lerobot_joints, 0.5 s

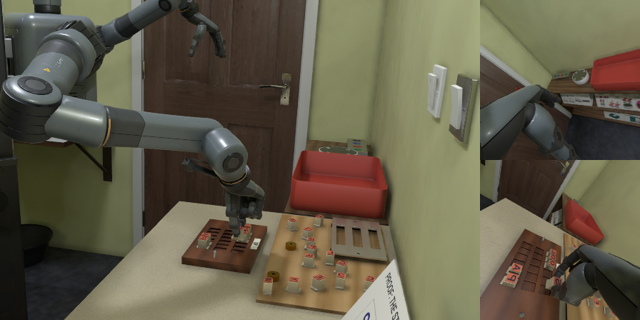R joints -51 59 28 123 85 -48 -33, 327 -478 75, -1 0 -100, 90 43 -1, 2, tips 17 34 124, 25 60 125, 6 45 63, -14 43 56. L joints 66 60 -37 116 62 -98 60, 588 148 414, 0 0 -100, -100 0 0, 96, tips 17 13 122, 29 -106 123, 6 -107 125, -18 -107 121. Torso joints 671. Camera -250 -1318 506, 54 80 -26, 83 -55 5
{"right_j1.pos": -51.4, "right_j2.pos": 59.0, "right_j3.pos": 28.5, "right_j4.pos": 123.4, "right_j5.pos": 84.9, "right_j6.pos": -48.1, "right_j7.pos": -33.1, "right_grip.pos": 3, "right_thumb_x.pos": 17.2, "right_thumb_y.pos": 33.5, "right_thumb_z.pos": 123.6, "right_index_x.pos": 24.7, "right_index_y.pos": 60.4, "right_index_z.pos": 124.8, "right_middle_x.pos": 5.6, "right_middle_y.pos": 44.6, "right_middle_z.pos": 63.2, "right_ring_x.pos": -13.6, "right_ring_y.pos": 42.8, "right_ring_z.pos": 56.2, "left_j1.pos": 66.3, "left_j2.pos": 59.5, "left_j3.pos": -36.8, "left_j4.pos": 116.3, "left_j5.pos": 62.2, "left_j6.pos": -97.8, "left_j7.pos": 59.7, "left_grip.pos": 100, "left_thumb_x.pos": 16.9, "left_thumb_y.pos": 12.7, "left_thumb_z.pos": 122.0, "left_index_x.pos": 29.1, "left_index_y.pos": -106.0, "left_index_z.pos": 123.5, "left_middle_x.pos": 5.6, "left_middle_y.pos": -106.9, "left_middle_z.pos": 124.6, "left_ring_x.pos": -18.0, "left_ring_y.pos": -107.0, "left_ring_z.pos": 121.0, "t1.pos": 670.7}

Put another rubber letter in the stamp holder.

{"right_j1.pos": -49.7, "right_j2.pos": 61.6, "right_j3.pos": 25.9, "right_j4.pos": 122.2, "right_j5.pos": 83.5, "right_j6.pos": -49.1, "right_j7.pos": -31.1, "right_grip.pos": 0, "right_thumb_x.pos": 21.3, "right_thumb_y.pos": 49.1, "right_thumb_z.pos": 119.0, "right_index_x.pos": 23.7, "right_index_y.pos": 44.4, "right_index_z.pos": 118.8, "right_middle_x.pos": 5.6, "right_middle_y.pos": 44.6, "right_middle_z.pos": 63.1, "right_ring_x.pos": -13.5, "right_ring_y.pos": 42.9, "right_ring_z.pos": 56.1, "left_j1.pos": 66.4, "left_j2.pos": 59.4, "left_j3.pos": -36.9, "left_j4.pos": 116.2, "left_j5.pos": 62.1, "left_j6.pos": -97.7, "left_j7.pos": 59.6, "left_grip.pos": 100, "left_thumb_x.pos": 16.9, "left_thumb_y.pos": 12.7, "left_thumb_z.pos": 122.0, "left_index_x.pos": 29.1, "left_index_y.pos": -106.0, "left_index_z.pos": 123.5, "left_middle_x.pos": 5.6, "left_middle_y.pos": -106.9, "left_middle_z.pos": 124.6, "left_ring_x.pos": -18.0, "left_ring_y.pos": -107.0, "left_ring_z.pos": 121.0, "t1.pos": 670.7}
